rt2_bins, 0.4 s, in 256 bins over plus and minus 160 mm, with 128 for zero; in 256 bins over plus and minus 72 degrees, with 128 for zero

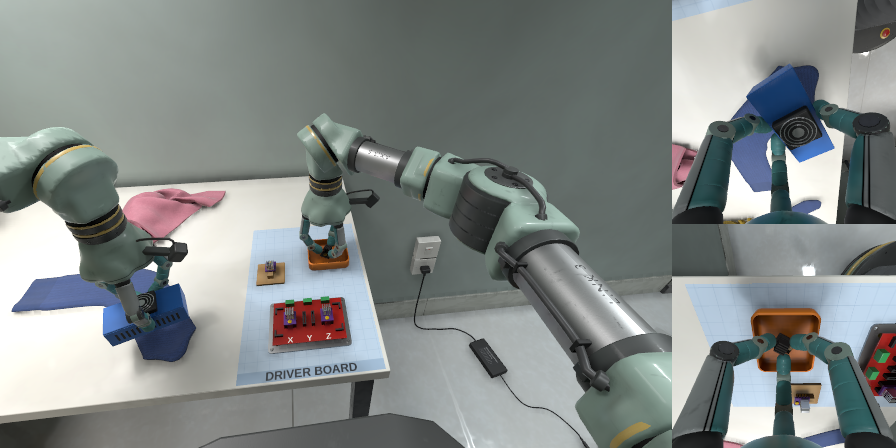R 614 -58 30, 0 0 -100, -86 52 0, 20, tips 0 -19 147, 15 8 147, -15 8 147. L 470 246 85, 0 -1 -100, -95 -32 0, 39, tips 0 44 146, 11 -16 142, -12 -15 142. Base. Camera 111 -10 513, 76 -10 -64, -13 -99 0

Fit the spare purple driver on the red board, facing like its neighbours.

0 126 132 147 128 128 126 176 128 121 128 135 133 128 121 133 128 128 128 128 128 128 128 212 128 128 128 128 128 128 128 128 128 128 128 128
